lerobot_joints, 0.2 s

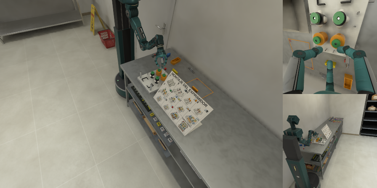R joints -3 37 103 -22 -85 -152, 643 -11 148, 34 0 -94, -81 50 -30, 46, tips 0 -31 153, 27 16 153, -27 16 152. Torso joints 645. Base. Camera 1376 -753 1005, -50 36 -79, 54 84 3
{"j1.pos": -3.4, "j2.pos": 36.5, "j3.pos": 103.4, "j4.pos": -22.0, "j5.pos": -84.9, "j6.pos": -151.9, "grip.pos": 31, "thumb_x.pos": 0.0, "thumb_y.pos": -31.3, "thumb_z.pos": 152.6, "index_x.pos": 27.2, "index_y.pos": 15.7, "index_z.pos": 152.5, "middle_x.pos": -26.9, "middle_y.pos": 15.6, "middle_z.pos": 152.0, "t1.pos": 644.8, "forward.pos": 0.0, "left.pos": 0.0, "turn_left.pos": 0.0}

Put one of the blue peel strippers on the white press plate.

{"j1.pos": -6.4, "j2.pos": 34.1, "j3.pos": 108.7, "j4.pos": -18.7, "j5.pos": -84.0, "j6.pos": -156.8, "grip.pos": 31, "thumb_x.pos": 0.0, "thumb_y.pos": -31.3, "thumb_z.pos": 152.6, "index_x.pos": 27.3, "index_y.pos": 15.7, "index_z.pos": 152.4, "middle_x.pos": -27.5, "middle_y.pos": 15.7, "middle_z.pos": 151.7, "t1.pos": 644.8, "forward.pos": 0.1, "left.pos": 0.0, "turn_left.pos": 0.0}
